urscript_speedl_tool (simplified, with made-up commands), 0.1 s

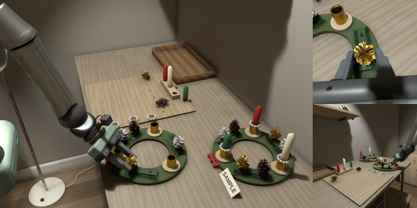R -90 628 589, 73 65 -22, -29 0 -96, 37. Camera 1572, -1 57 82, 100 1 0

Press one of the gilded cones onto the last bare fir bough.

speedl(in_tool([-0.028, -0.003, 0.022, 0.00, 0.00, 0.00]), a=5)
rq_move(198)
